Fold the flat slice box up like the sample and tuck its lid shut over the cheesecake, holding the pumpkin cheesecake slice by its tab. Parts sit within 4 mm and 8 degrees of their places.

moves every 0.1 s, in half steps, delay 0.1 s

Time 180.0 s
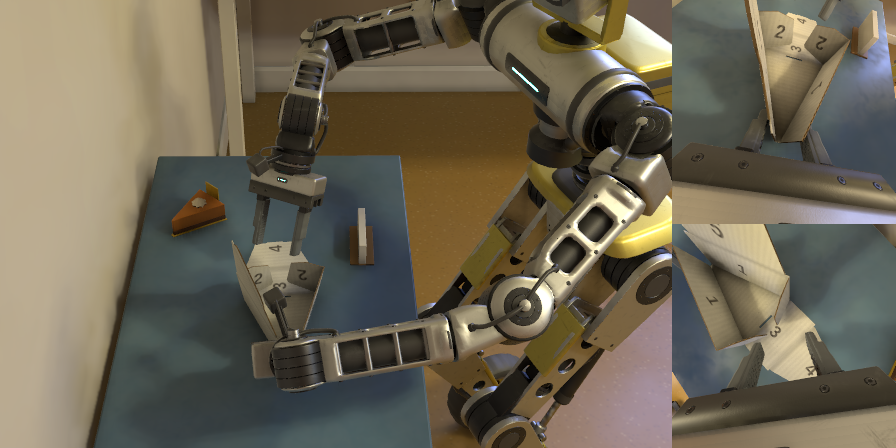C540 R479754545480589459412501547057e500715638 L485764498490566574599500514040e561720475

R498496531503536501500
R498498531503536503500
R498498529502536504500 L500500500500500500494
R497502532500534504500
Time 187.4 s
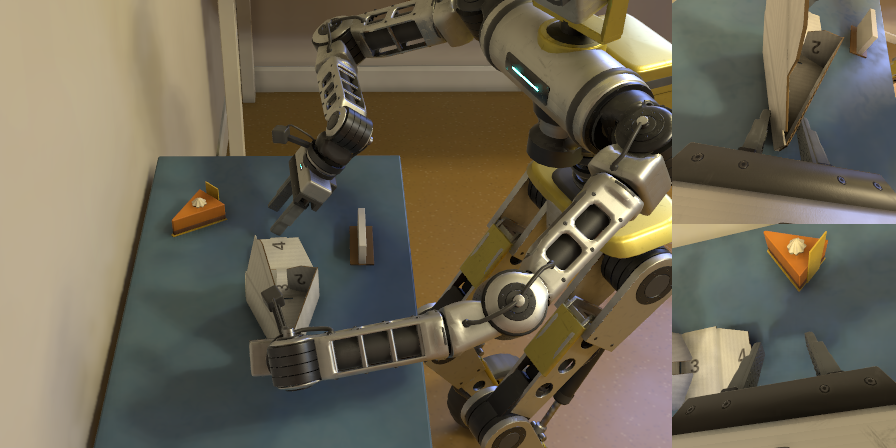C540 R477764573442581493490501599056e506720649 L485765500492566574599500511036e559720476

hold
hold
R502508490502502499500
R505514481500502500500 L500502500500500500512
R503508481497502497500
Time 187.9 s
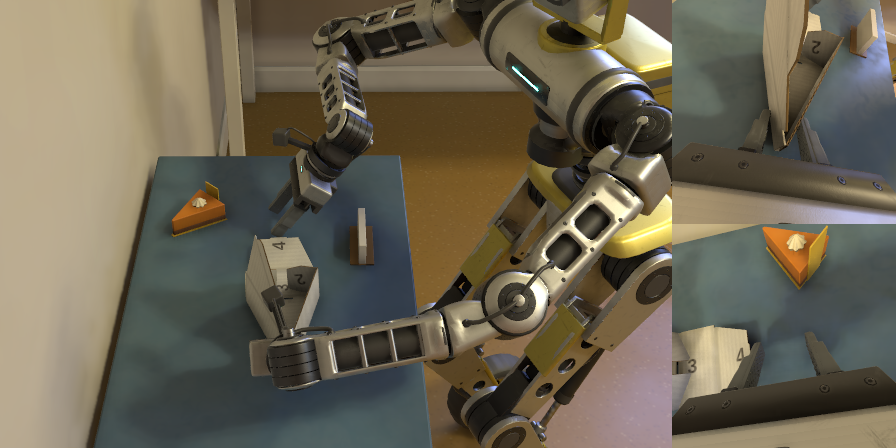C540 R477764573442581494490500600056e506720648 L485765500492566574599500511036e559720476

R501496488491500495500 L500502500
R502486486487498495500 L500500500
R503482481483498492500 L499498498500502500500
R503474472477498488500 L500496496
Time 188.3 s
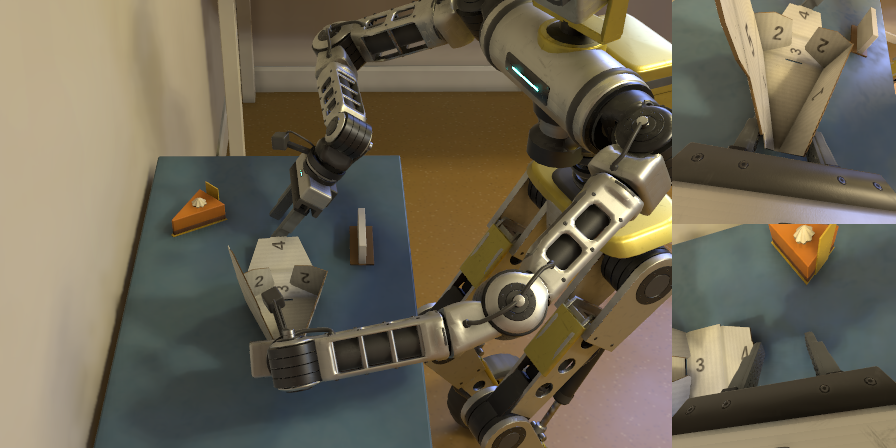C540 R478764570443582490491506599055e506721647 L485765499492566574599500511049e559720476

R503466466474498485500 L499496498501504502500
R502466460469498485500 L501498497
R503472457465498485500
R503480457466496482500
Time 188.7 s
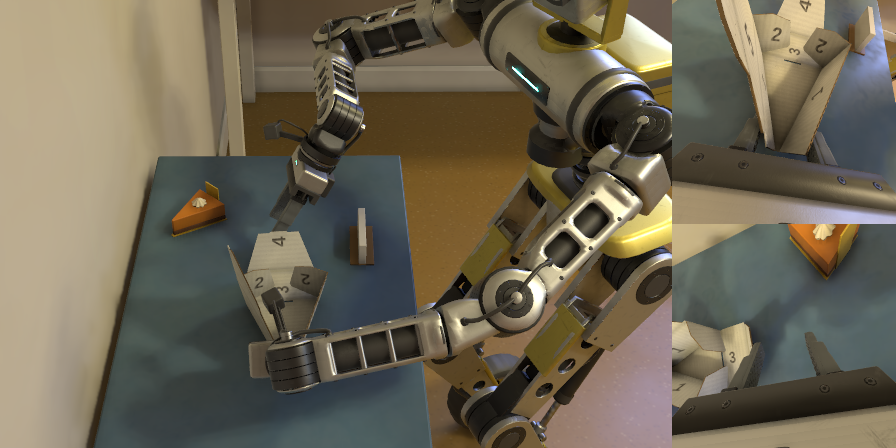C540 R478758563452584474491525596056e506720649 L485764499493566575600500510049e558719476

R504486459469494483500
R501492473481496491500
R501498488
hold
